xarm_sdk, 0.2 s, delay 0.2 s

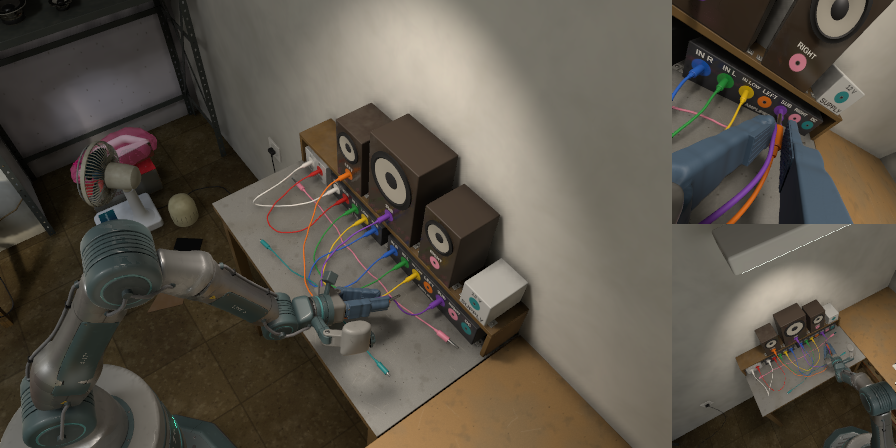R 707 48 113, 95 2 -32, 14 -93 35, 12. Base. Camera 456 -517 1167, 16 60 -78, 95 -30 -3
arm.set_servo_cartesian([706.7, 48.3, 112.8, 132.1, -61.8, 52.9])
arm.set_gripper_position(116)
base.move(0.0, 0.0, 0.0)

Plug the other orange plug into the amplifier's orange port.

arm.set_servo_cartesian([766.1, 67.6, 62.6, 123.6, -58.9, 68.6])
arm.set_gripper_position(3)
